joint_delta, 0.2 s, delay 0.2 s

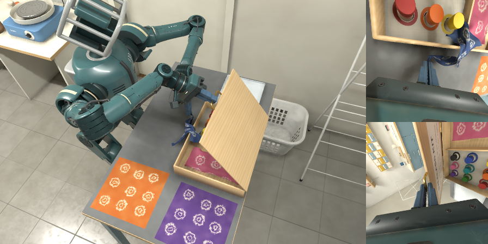R joints 130 27 -107 115 -117 63 5, 514 -19 330, 83 21 -51, -53 0 -85, 6. L joints 86 49 -97 132 -110 65 -99, 366 93 63, 21 -30 -93, -12 -95 28, 2. Torso joints 351. Base. Camera 709 -680 1091, -27 55 -79, 92 38 -5

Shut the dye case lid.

R490494485605462540611501 L500500500500500500500499 B500500500
